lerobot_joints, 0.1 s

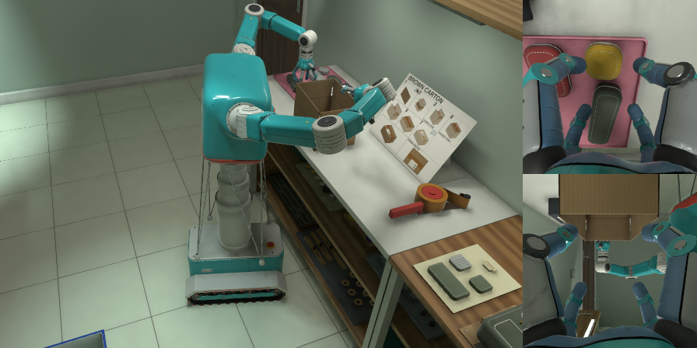R joints 96 68 -73 94 -28 67 72, 451 -123 282, -18 79 -58, -78 24 58, 85, tips 0 -49 123, 49 0 123, 0 49 123, -49 0 123. L joints 77 100 -75 122 100 -79 102, 367 416 92, 1 0 -100, -45 -89 0, 66, tips 0 40 123, 40 0 123, 0 -40 123, -39 0 123. Torso joints 349. Base. Camera -42 -1612 1112, 8 78 -61, 100 -9 2
{"right_j1.pos": 96.0, "right_j2.pos": 68.5, "right_j3.pos": -73.1, "right_j4.pos": 94.2, "right_j5.pos": -27.9, "right_j6.pos": 66.8, "right_j7.pos": 71.7, "right_grip.pos": 68, "right_thumb_x.pos": 0.0, "right_thumb_y.pos": -49.4, "right_thumb_z.pos": 123.3, "right_index_x.pos": 49.2, "right_index_y.pos": 0.0, "right_index_z.pos": 123.3, "right_middle_x.pos": 0.0, "right_middle_y.pos": 49.3, "right_middle_z.pos": 123.2, "right_ring_x.pos": -49.3, "right_ring_y.pos": 0.0, "right_ring_z.pos": 123.0, "left_j1.pos": 76.5, "left_j2.pos": 99.8, "left_j3.pos": -74.7, "left_j4.pos": 122.4, "left_j5.pos": 100.2, "left_j6.pos": -78.5, "left_j7.pos": 102.4, "left_grip.pos": 52, "left_thumb_x.pos": 0.0, "left_thumb_y.pos": 39.7, "left_thumb_z.pos": 123.2, "left_index_x.pos": 39.9, "left_index_y.pos": 0.0, "left_index_z.pos": 123.0, "left_middle_x.pos": 0.0, "left_middle_y.pos": -39.8, "left_middle_z.pos": 123.1, "left_ring_x.pos": -39.5, "left_ring_y.pos": 0.0, "left_ring_z.pos": 123.4, "t1.pos": 349.1, "forward.pos": 0.0, "left.pos": 0.0, "turn_left.pos": 0.0}

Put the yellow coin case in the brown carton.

{"right_j1.pos": 96.0, "right_j2.pos": 68.5, "right_j3.pos": -73.1, "right_j4.pos": 94.2, "right_j5.pos": -27.9, "right_j6.pos": 66.8, "right_j7.pos": 71.7, "right_grip.pos": 68, "right_thumb_x.pos": 0.0, "right_thumb_y.pos": -49.2, "right_thumb_z.pos": 123.2, "right_index_x.pos": 48.8, "right_index_y.pos": 0.0, "right_index_z.pos": 123.2, "right_middle_x.pos": 0.0, "right_middle_y.pos": 49.2, "right_middle_z.pos": 123.1, "right_ring_x.pos": -49.1, "right_ring_y.pos": 0.0, "right_ring_z.pos": 123.0, "left_j1.pos": 76.2, "left_j2.pos": 99.6, "left_j3.pos": -74.8, "left_j4.pos": 122.2, "left_j5.pos": 99.8, "left_j6.pos": -78.2, "left_j7.pos": 101.9, "left_grip.pos": 54, "left_thumb_x.pos": 0.0, "left_thumb_y.pos": 41.9, "left_thumb_z.pos": 123.2, "left_index_x.pos": 41.8, "left_index_y.pos": 0.0, "left_index_z.pos": 123.0, "left_middle_x.pos": 0.0, "left_middle_y.pos": -41.9, "left_middle_z.pos": 123.1, "left_ring_x.pos": -41.6, "left_ring_y.pos": 0.0, "left_ring_z.pos": 123.4, "t1.pos": 349.1, "forward.pos": 0.0, "left.pos": 0.0, "turn_left.pos": 0.0}
